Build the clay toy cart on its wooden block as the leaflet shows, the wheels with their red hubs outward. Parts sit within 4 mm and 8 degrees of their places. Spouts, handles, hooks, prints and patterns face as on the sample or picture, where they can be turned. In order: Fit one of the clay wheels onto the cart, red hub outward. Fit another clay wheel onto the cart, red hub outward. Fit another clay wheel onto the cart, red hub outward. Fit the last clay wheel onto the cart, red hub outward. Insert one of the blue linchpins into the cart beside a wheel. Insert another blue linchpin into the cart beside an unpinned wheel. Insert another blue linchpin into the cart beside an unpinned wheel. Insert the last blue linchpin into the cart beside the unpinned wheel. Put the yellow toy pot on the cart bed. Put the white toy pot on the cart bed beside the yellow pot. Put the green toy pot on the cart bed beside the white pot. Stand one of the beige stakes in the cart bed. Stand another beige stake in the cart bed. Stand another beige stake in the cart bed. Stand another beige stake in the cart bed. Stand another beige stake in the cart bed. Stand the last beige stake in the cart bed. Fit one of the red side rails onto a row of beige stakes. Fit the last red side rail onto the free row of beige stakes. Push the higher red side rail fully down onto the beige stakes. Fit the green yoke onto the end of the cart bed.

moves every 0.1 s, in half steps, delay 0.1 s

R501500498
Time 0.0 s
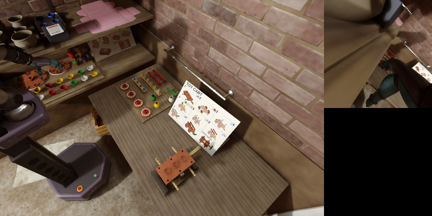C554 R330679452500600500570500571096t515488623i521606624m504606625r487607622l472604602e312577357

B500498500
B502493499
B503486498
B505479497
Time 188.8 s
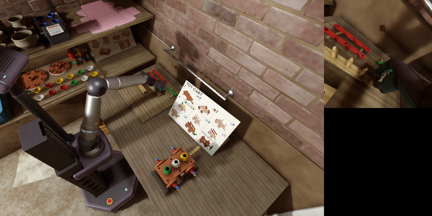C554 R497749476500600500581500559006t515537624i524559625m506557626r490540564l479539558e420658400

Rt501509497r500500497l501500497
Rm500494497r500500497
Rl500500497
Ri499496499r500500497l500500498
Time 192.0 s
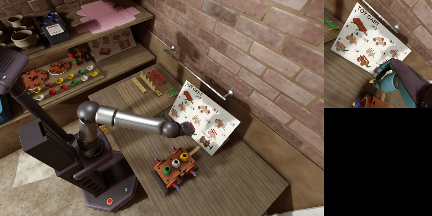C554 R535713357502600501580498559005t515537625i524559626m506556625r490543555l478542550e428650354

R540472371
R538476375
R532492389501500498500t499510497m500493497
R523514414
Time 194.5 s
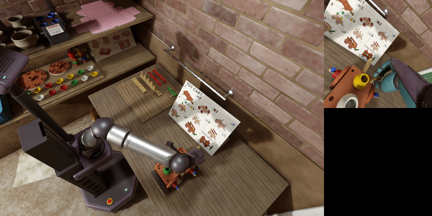C554 R543721329503600503580495559005t515537625i524558625m506556625r490543555l478542550e440659341

hold
R498506499
R497512501
R497512501
hold
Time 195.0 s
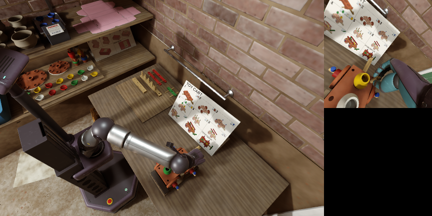C554 R543723329503600503580495559005t515537625i524558625m506556625r490543555l478542550e441660341

hold
hold
Rt500506498i500498499m500496498
Rt501500500i500499500m500499500
Rt500498500i500502500m500502500
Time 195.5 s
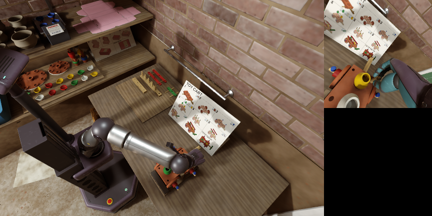C554 R543723329503600503580495559006t515536625i524559625m506556625r490543555l478542550e441660341

Rt500496500i500505500m500504500
Rt499490500i500511500m500511500r500499502l500499501
Rt500490500i500510500m500511500r500496504l501497503
Rt500494500i500504500m500507500r500499505l500498504
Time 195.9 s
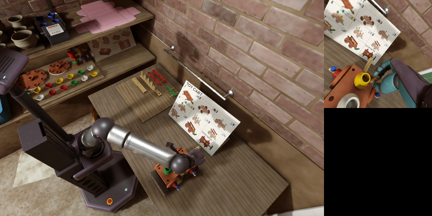C554 R543723329503600503580495559027t515526625i524569626m506567625r490541558l478540552e441660341

Rr500499504l501498506
Rr500500506
Rl501500504
R498488499r500499504
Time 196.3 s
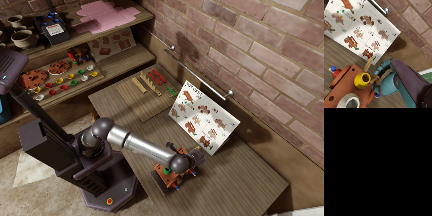C554 R543723329503600503580495559027t515526625i524568625m506568625r490540564l479539558e441660341

R498468499r500500502l500500502
R498444499
R497428501
R489434519500502500500
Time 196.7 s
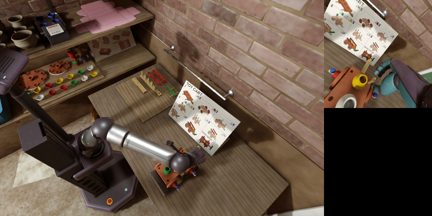C554 R543715329504600503580495559027t515526625i524567625m506568625r490540566l478539559e440659341

R479454552
R467480588500504500500
R458500613500504500500
R453514624500504500500
